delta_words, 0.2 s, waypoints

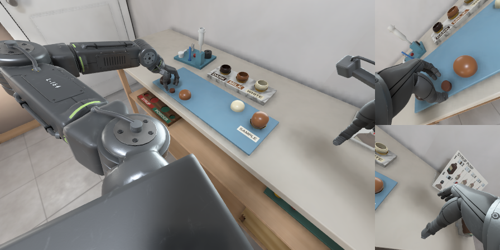R 333 238 182, 0 100 0, 88 0 47, 81, tips 13 -10 103, 18 89 104, 3 90 105, -11 90 102, -24 88 86. L -74 403 566, 0 100 0, -63 0 -78, 41, tips 12 -13 105, 20 -66 105, 5 -66 105, -8 -34 55, -18 -32 50. Base. Camera 444, 0 77 64, 100 0 0

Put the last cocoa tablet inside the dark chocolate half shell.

R right 0 L right 2 down 9 near 2 open 1t500499500i500500500m500500500r500500500l501500501 B500500500
